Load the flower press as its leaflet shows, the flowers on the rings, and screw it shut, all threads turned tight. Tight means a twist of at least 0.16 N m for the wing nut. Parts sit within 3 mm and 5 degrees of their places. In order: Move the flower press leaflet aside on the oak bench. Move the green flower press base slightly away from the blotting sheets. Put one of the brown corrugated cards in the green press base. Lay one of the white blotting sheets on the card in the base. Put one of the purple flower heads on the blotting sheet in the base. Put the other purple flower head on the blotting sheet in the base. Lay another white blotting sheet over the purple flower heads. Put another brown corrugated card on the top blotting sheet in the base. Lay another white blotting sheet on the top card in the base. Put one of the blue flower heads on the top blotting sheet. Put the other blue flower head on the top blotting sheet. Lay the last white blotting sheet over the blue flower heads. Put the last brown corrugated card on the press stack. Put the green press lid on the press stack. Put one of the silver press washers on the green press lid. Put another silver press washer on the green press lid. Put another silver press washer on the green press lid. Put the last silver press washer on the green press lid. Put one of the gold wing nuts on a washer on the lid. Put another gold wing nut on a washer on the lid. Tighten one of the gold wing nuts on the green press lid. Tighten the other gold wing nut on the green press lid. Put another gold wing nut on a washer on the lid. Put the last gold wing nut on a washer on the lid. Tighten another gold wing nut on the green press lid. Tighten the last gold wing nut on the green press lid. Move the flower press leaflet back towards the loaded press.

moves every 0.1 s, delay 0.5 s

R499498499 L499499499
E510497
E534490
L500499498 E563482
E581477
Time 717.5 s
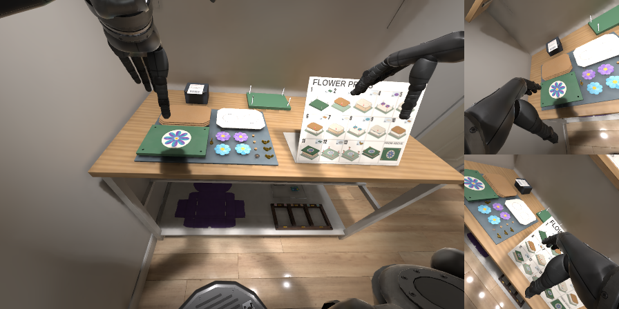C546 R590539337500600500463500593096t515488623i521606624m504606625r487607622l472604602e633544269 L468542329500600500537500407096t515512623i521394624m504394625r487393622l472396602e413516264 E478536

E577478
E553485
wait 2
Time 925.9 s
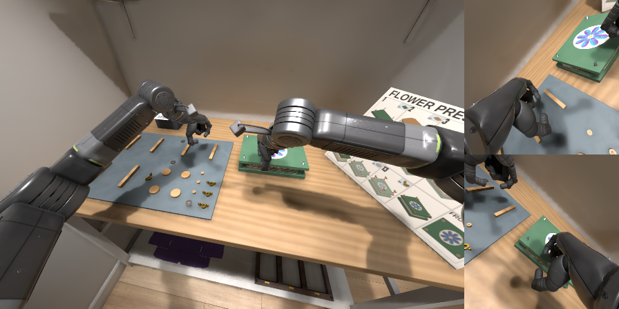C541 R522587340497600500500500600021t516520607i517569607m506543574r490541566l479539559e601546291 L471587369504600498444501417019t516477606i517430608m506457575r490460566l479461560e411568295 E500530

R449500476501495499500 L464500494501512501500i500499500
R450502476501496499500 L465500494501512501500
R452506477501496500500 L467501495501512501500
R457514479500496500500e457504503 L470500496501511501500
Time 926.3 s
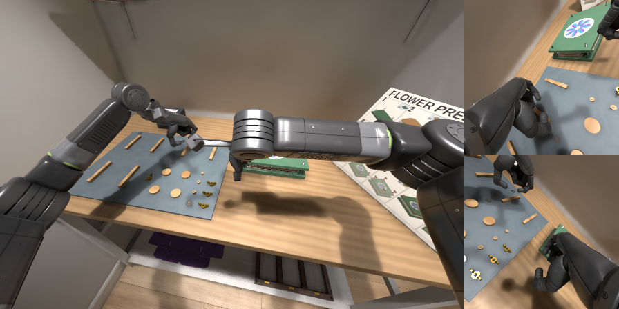C541 R502587331498600500493499600019t516522607i517569608m506544575r490541566l479539559e586544298 L457588368503600500430502429018t517477606i517432608m506457573r490460565l479461559e403570290 E500530

R470523485500497500500 L479500496500508501500e496495498
R482528491500498500500 L488498497500505501500
R493526495 L495498498
R499519498 L499499499500501500500
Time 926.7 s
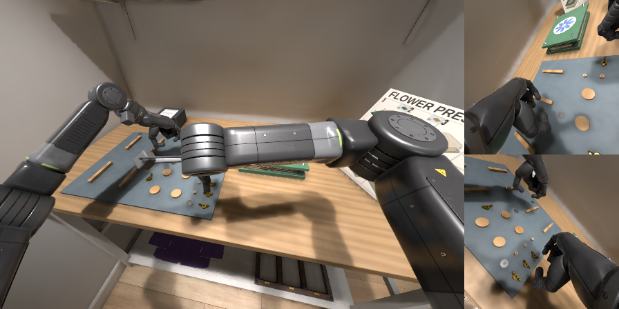C541 R481589322500600502487498599017t516524607i517569608m506544575r490541566l479539559e567542302 L442588366502600501419502441017t517475606i517430608m506457574r490460566l479461560e398570287 E500530

R500510499
R500504499
hold
hold
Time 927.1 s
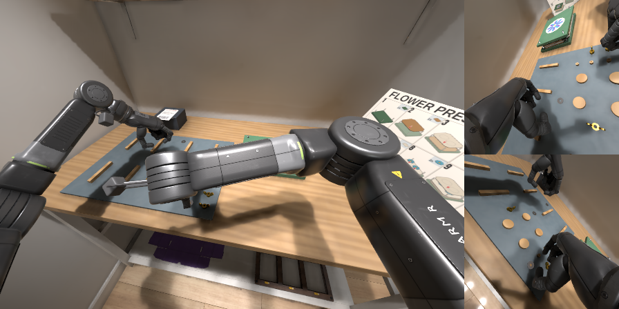C541 R470598317500600502483498599017t516524607i517569608m506544575r490541566l479539559e554545303 L434589365502600501413502450017t517475606i517430608m506457574r490460566l479461560e396569285 E500530

hold
hold
R502498499
R503498499 L503498499
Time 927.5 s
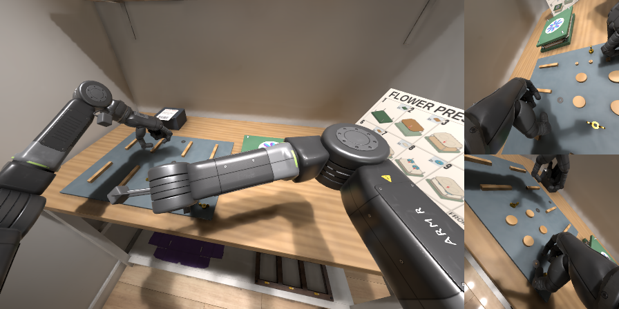C541 R470602317500600502483498599017t516524607i517569608m506544575r490541566l479539559e553549304 L434589365502600501413502450017t517475606i517430608m506457574r490460566l479461560e396569285 E500530

hold
R502499499 L503498499
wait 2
R501503499
R501507499
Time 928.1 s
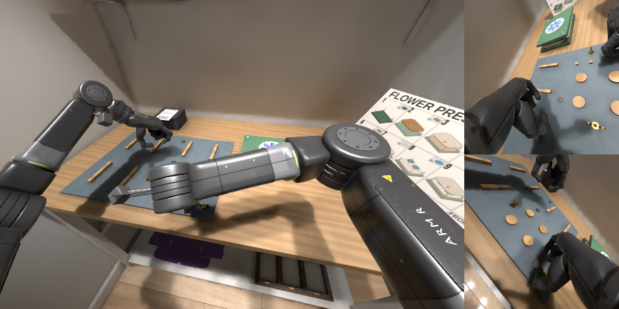C541 R470602317500600502483498599017t516524607i517569608m506544575r490541566l479539559e553549304 L434589365502600501413502450017t517475606i517430608m506457574r490460566l479461560e396569285 E500530

R501511499
R501511499
R501510499
R501508499
R501505499
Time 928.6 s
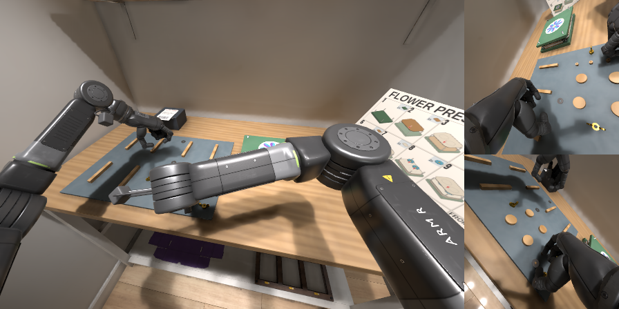C541 R470602317500600502483498599017t516524607i517569608m506544575r490541566l479539559e553549304 L435589365502600501413502450017t517475606i517430608m506457574r490460566l479461560e396569285 E500530

hold
hold
Rt501502500i501497500
Rt501505500i501495500
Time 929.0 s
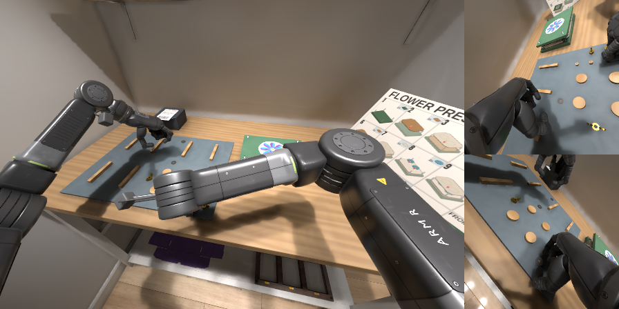C541 R470607317500600502483498599017t516524607i517569608m506544575r490541566l479539559e553552304 L435589365502600501413502450017t517475606i517430608m506457574r490460566l479461560e396569285 E500530

Ri501495500
Ri500495500
Rt500502500i500495500
Rt500502500i500495500
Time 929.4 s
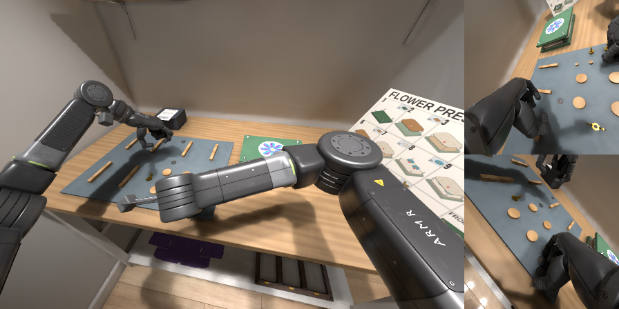C541 R470609317500600502483498599017t516524607i517569608m506544575r490541566l479539559e553553304 L435589365502600501413502450017t517475606i517430608m506457574r490460566l479461560e396569285 E500530

Rt500503500i501495500
Rt500500499i500499499
Rt500501498i500498498m500500498r500500499l500500499
Rt501503498i501497498m500500497r500500497l501500497
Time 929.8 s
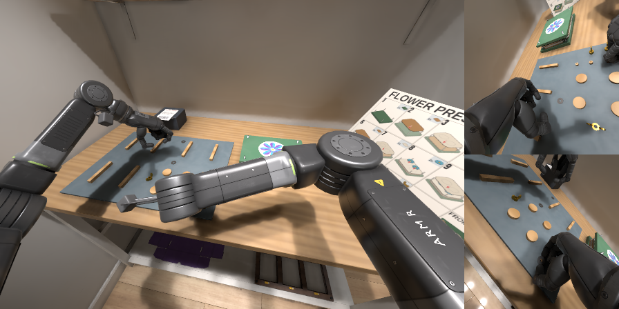C541 R470609317500600502483498599010t517529607i518563608m506544575r490541566l479539559e553553304 L435589365502600501413502450017t517475606i517430608m506457574r490460566l479461560e396569285 E500530

R501498499m500500497
R501493499i500496499m500500497r500500497l501501497
R501487499t500502499i500495498m500500497r500500497
R500476499t500502499m500500497l500500498e500485499
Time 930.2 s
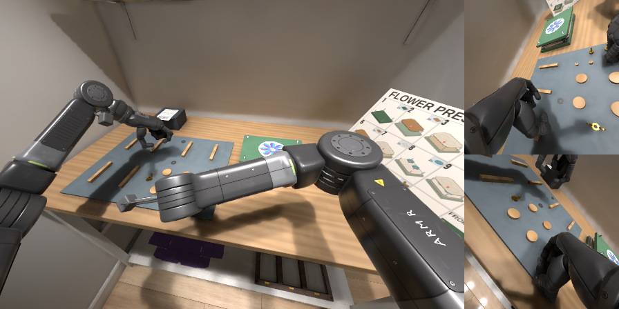C541 R470608317500600502483498599007t517530607i518560608m506544575r490541566l479539559e553553304 L435589365502600501413502450017t517475606i517430608m506457574r490460566l479461560e396569285 E500530

R501467499m500500497r500500497l500500498
R503458499 L503498498
R508459498m500500497r500501498l500501498 L507500498
R518470497 L519507496
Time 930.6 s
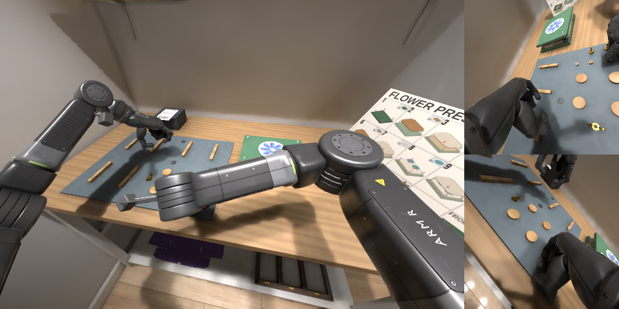C541 R470607317500600502483498599005t518532606i518559608m506544571r490540562l479540556e553552304 L435589365502600501413502450017t517475606i517430608m506457574r490460566l479461560e396569285 E500530

R526485495 L528516495
R522495496t499502498m500501499r499501499l500501500 L523527495
L510531497
R501499499 L501529498
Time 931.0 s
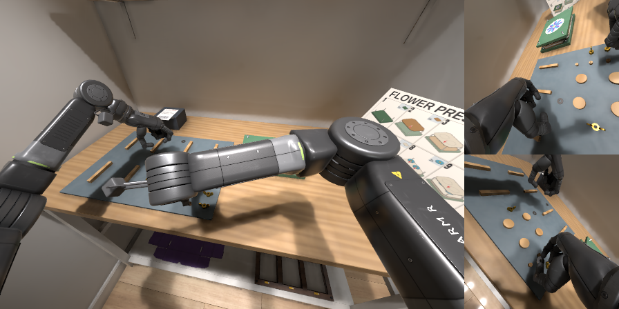C541 R471594316500600502483498599004t518532607i518559608m506544567r490540559l479540553e554546303 L435588365502600501413502450017t517475606i517430608m506457574r490460566l479461560e396569285 E500530

L499520499
L501510499
L501503499
hold
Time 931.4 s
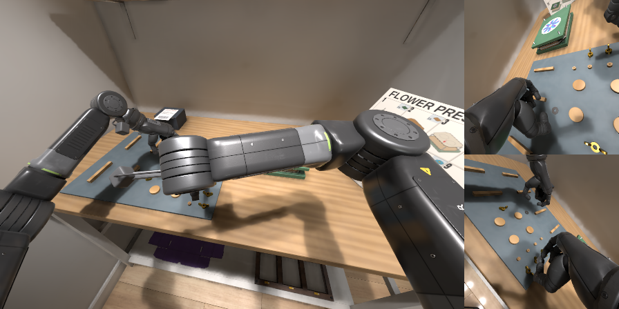C541 R478588315499600502483498599005t518532606i518559608m506544565r490542558l478541552e561542303 L443596364502600501413502450017t517475606i517430608m506457575r490460566l479461560e396573285 E500530

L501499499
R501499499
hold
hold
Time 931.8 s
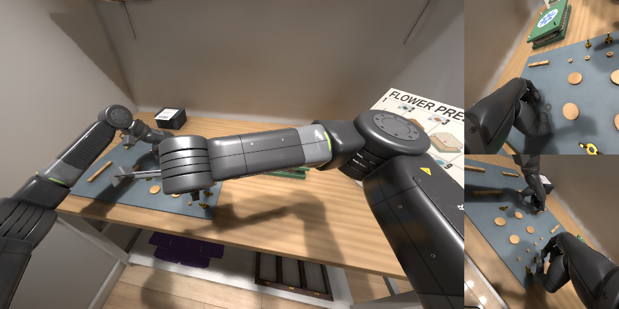C541 R478589315500600502483498599005t518532606i518559608m506545565r490542558l478541552e561542303 L443604364502600501413502450017t517475606i517430608m506457575r490460566l479461560e396577283 E500530

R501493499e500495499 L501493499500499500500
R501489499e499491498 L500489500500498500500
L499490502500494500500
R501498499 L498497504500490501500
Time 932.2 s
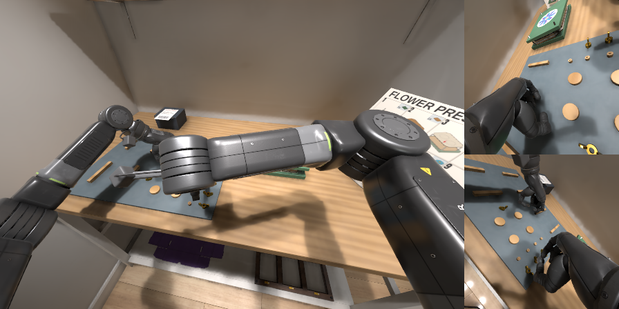C541 R478589315500600502483498599005t518532606i518559608m506545565r490542558l478541552e561542303 L443604364502600501413502450017t517475606i517430608m506457575r490460566l479461560e396577283 E500530

R501502499 L498502506500485501500
R501504499 L497504507501484500500
R501504499 L497503507501484500500e496500496
R501503499 L498503506500486500500e497499498
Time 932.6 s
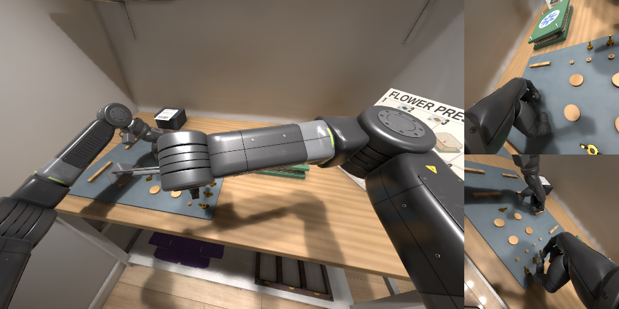C541 R478586315500600502483498599005t518532606i518559608m506545565r490542558l478541552e562540302 L443602364502600501414502449017t517475606i517430608m506457575r490460566l479461560e396577284 E500530

R501502499 L499501504500490500500
L500501502500494500500
L500499501501497500500
hold
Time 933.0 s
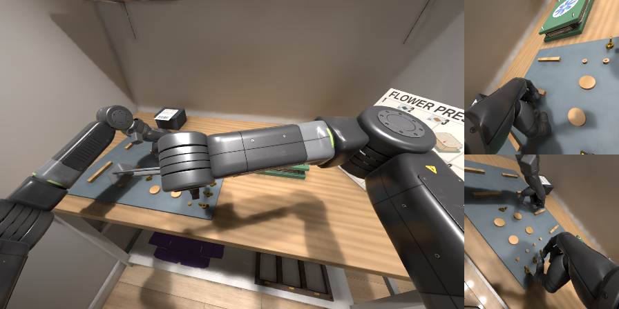C541 R478587315500600501483498599005t518532606i518559608m506545565r490542558l478541552e562540302 L441603367502600501426502433017t517475606i517430608m506457575r490460566l479461560e395577283 E500530

hold
hold
hold
R501495499 L500494500
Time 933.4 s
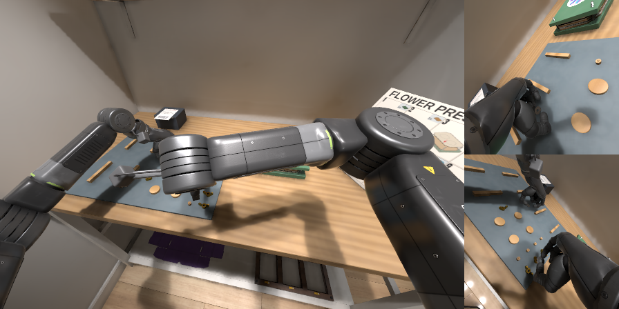C541 R478588315500600502483498599005t518532606i518559608m506545565r490542558l478541552e562541302 L441604368502600501435502424017t517475606i517430608m506457575r490460566l479461560e394576282 E500530

R501491499 L499491502
R501494499 L496493508
R501501499 L492501513
R501505499 L492504514
R501504500 L494504511
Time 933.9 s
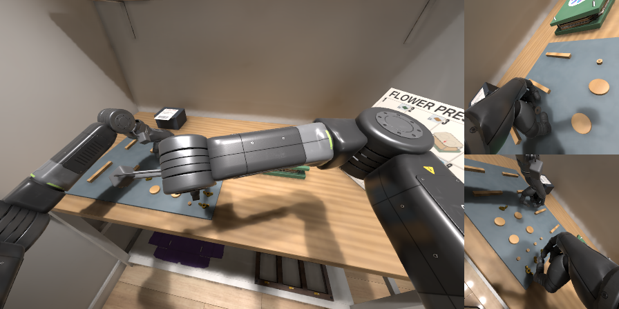C541 R478588315500600502483498599005t518532606i518559608m506545565r490542558l478541552e562541303 L441604368502600502435502424017t517475606i517430608m506457575r490460566l479461560e394577282 E500530

L497501506500499501500
R501500499
hold
hold
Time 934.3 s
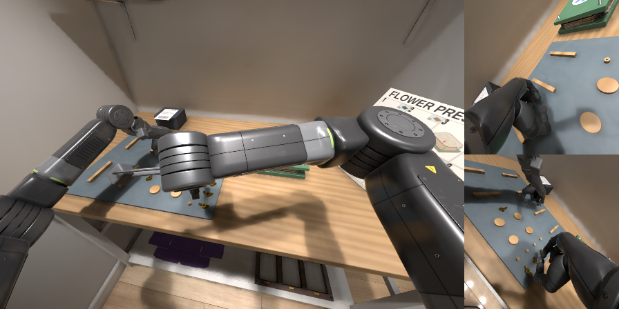C541 R478587315500600502483498599005t518532606i518559608m506545565r490542558l478541552e562541303 L438603372502600502435502424017t517475606i517430608m506457575r490460566l479461560e396575284 E500530

hold
L501502500
L502506500
L502510499
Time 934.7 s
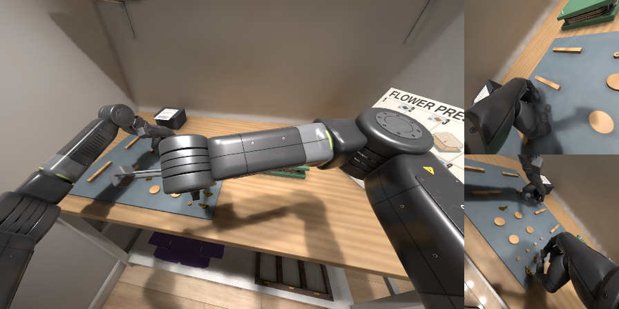C541 R478588315500600502483498599005t518532606i518559608m506545565r490542558l478541552e562541303 L437604375501600501436502423017t517475606i517430608m506457575r490460566l479461560e398575285 E500530

L501511499
L500510499
L501507499
L501504499
hold
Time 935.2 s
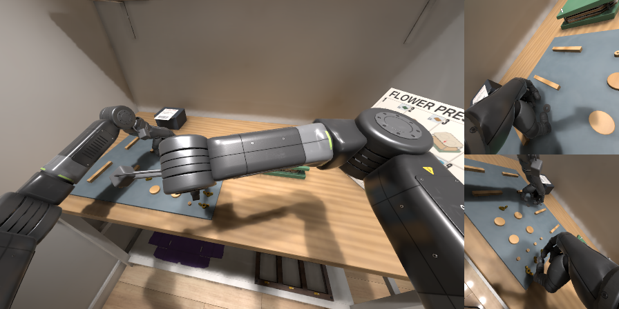C541 R478588315500600502483498599005t518532606i518559608m506545565r490542558l478541552e562541303 L437606375501600501436502423017t517475606i517430608m506457575r490460566l479461560e398576285 E500530

hold
Lt500497500i500502500
Lt500495500i500505500
hold
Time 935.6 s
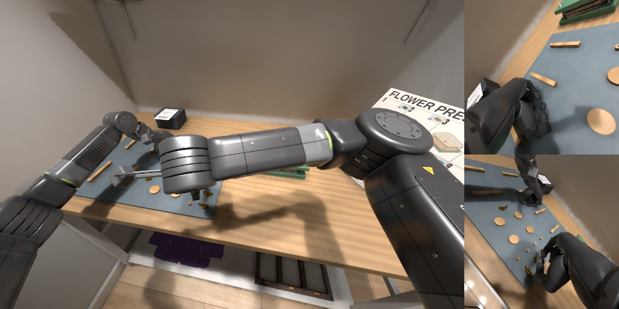C541 R478588315500600502483498599005t518532606i518559608m506545565r490542558l478541552e562541303 L437610375501600501436502423017t517476606i517430607m506457575r490460566l479461560e398578285 E500530

Lt501497500i501504500
Li501504501
Lt501499501i501504501
Lt500498501i500504501
Lt500497500i500505500
Lt500496500i500505500
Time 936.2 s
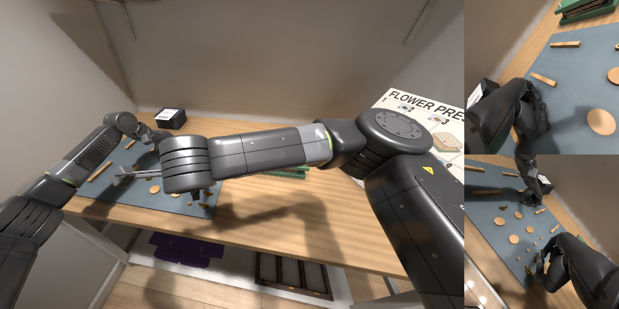C541 R478588316500600502483498599005t518532606i518559608m506545565r490542558l478541552e562542303 L437610375501600502436502423013t517472606i517433607m506457574r490460566l479461560e398578285 E500530

Lt500500499i500501500
Lt500498498i500503498m500500498r500500499l500500499
Lt501497498i501504498m500500497r500500497l501500497
Lm500500497
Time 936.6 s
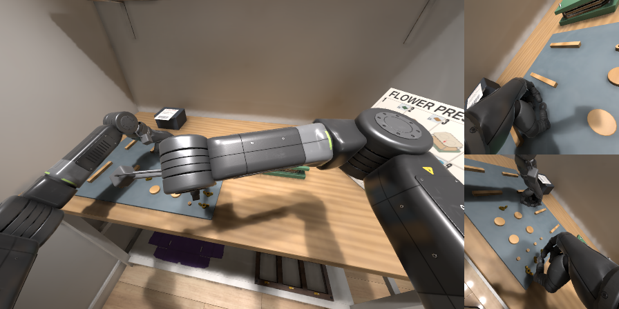C541 R478588316500600502483498599005t518532606i518559608m506545565r490542558l478541552e561542303 L437610375501600502436502423007t517470606i518439608m506457574r490460566l479461560e398578285 E500530

Lm500500497r500500497l501499497
Lm500500497r500500497
Lm500500497r500500497l500500498
Lm500500497r500500497l500500498
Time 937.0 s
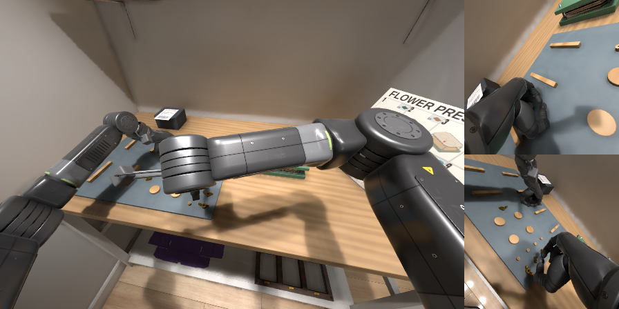C541 R478588316500600502483498599005t518532606i518559608m506545565r490542558l478541552e561542303 L437610375501600502436502423006t517469606i518440608m506457574r490460566l478461559e398578285 E500530

hold
L501497499m500500497r500499498l500499498
L501491499
L501479499
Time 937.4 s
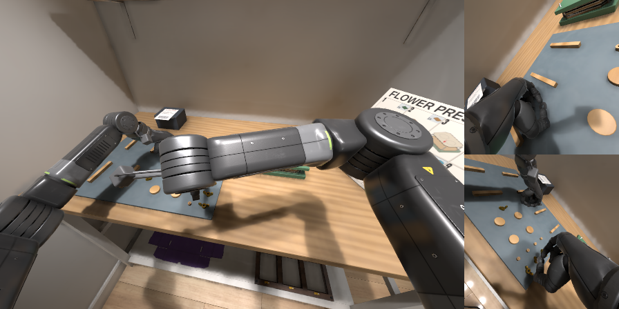C541 R478588316500600502483498599005t518532606i518559608m506545565r490542558l478541552e561542303 L437610375501600502436502423006t518469606i519440608m506456570r490460562l479460556e398578285 E500530

L501466499t499498498m500499499r500499499l500499499
R506498503500499500500 L504457498500500500500
R513498511499497499500 L511455498498499501500
R523498522497496499500 L519462497497498502500
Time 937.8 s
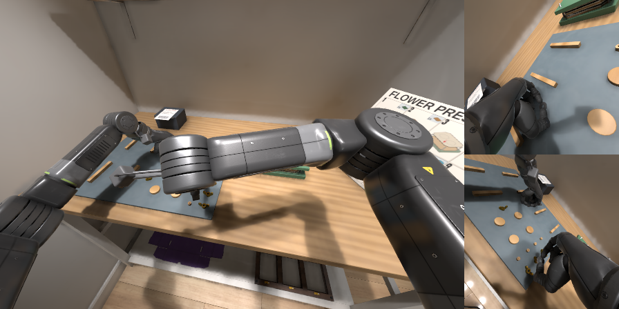C541 R478588315500600502483498599005t518532606i518559608m506545565r490542558l478541552e561542303 L437609375501600501436502423006t518468607i519440608m506456566r490460559l479460553e398578285 E500530

R532498533495494499500 L528474497495497503500e516481513
R540497540494493498500 L532487496495496504500e517485513
R542497542493492498500 L534494496494496505500
R542497542493492498500 L534497496494496505500
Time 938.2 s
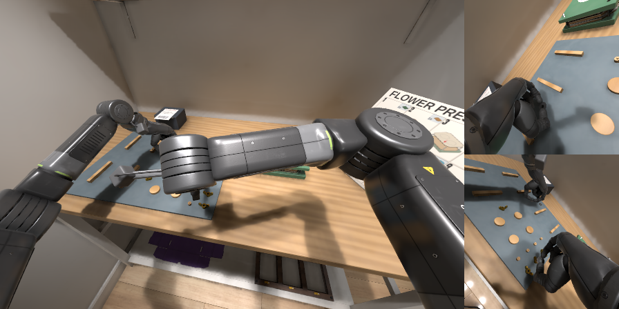C541 R479588316500600502483498598005t518532606i518559608m506545565r490542558l478541552e562541303 L437599375501600501436502423006t518468606i518439608m506456564r490459558l478459552e399573286 E500530

R541497542494492498500 L534497496494496504500
R541497542494492497500 L534497496495496504500
R542497542494492497500e512502496 L534496495495496504500
R542497543494492498500 L534497496495496504500
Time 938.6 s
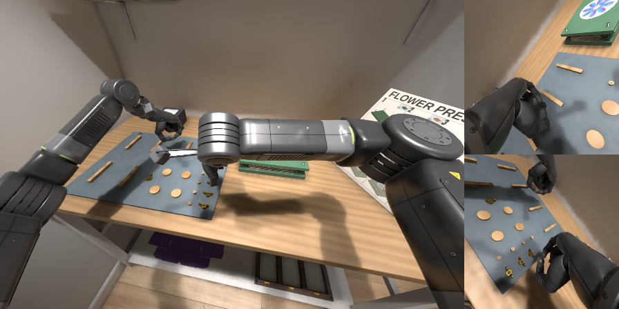C541 R490588328502600496475505597005t518532606i518559608m506545565r490542558l478541552e575544301 L446588374498600496439495421006t518468606i518439608m506455564r490458558l478459552e404566291 E500530

R541497543494492498500 L534496496494496504500
R538498539494493498500t499501499i501494497 L532498496495497504500
R535497535495493498500 L529497496495497503500
R528497528497494498500 L522498496496497503500
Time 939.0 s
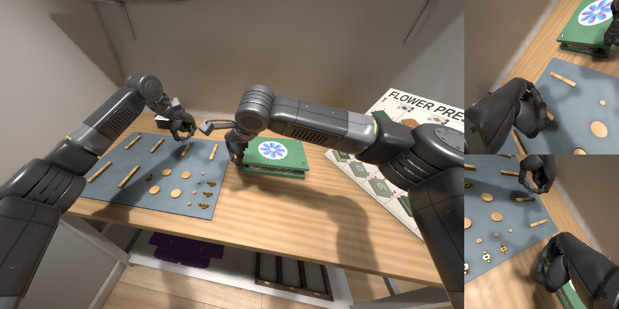C541 R506587344507599487465515593005t518532606i518559608m506545565r490542558l478541552e585547299 L459587373492599487444485419006t518468606i518439608m506455564r490458558l478459552e412563296 E500530

R520497520498496498500 L515498497
R511499511499498499500 L509498498499499501500
R505498504
hold
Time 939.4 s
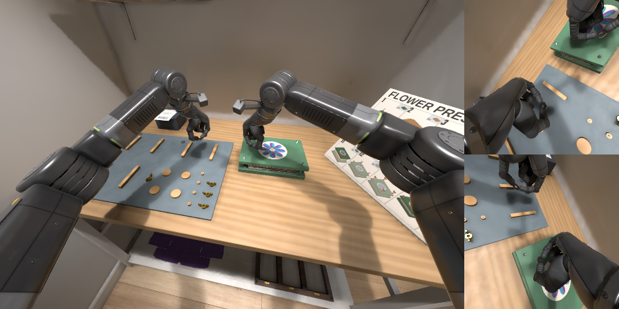C541 R522587361511597478457524587005t518532606i518559608m506545565r490542558l478541552e585548299 L472587371488597479449476417006t518468606i518439608m506455564r490458558l478459552e424559301 E500530

R500498499500500499500 L500499498
hold
R499499499
hold
